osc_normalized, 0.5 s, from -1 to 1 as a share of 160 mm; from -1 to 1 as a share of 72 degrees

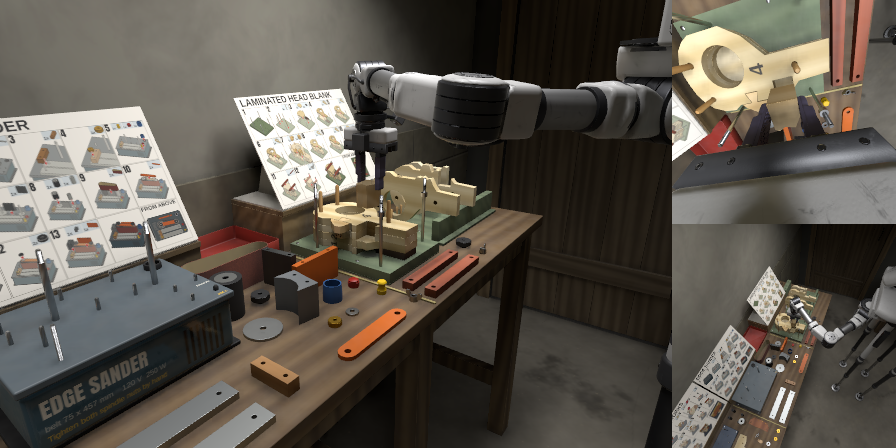R 723 139 997, 0 -1 -100, -100 -5 0, 37. Base. Camera 110 920 1248, 64 -69 -33, -74 -67 -2

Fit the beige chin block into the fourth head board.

[0.003, 0.012, -0.197, 0.000, 0.000, 0.000, 0.50, 0.000, 0.000, 0.000]
